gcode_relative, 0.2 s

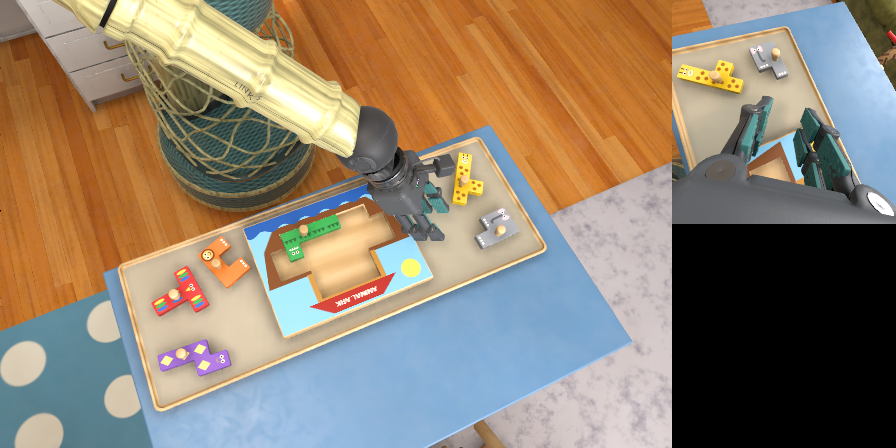R 840 -125 933, 45 31 -84, 55 -84 -1, 40. Camera 959 -484 1694, -26 29 -92, 68 73 4

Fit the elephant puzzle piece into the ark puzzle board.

G91 G1 X32.3 Y37.8 Z-0.3 A0.0 B-1.0 C12.2 S39.6
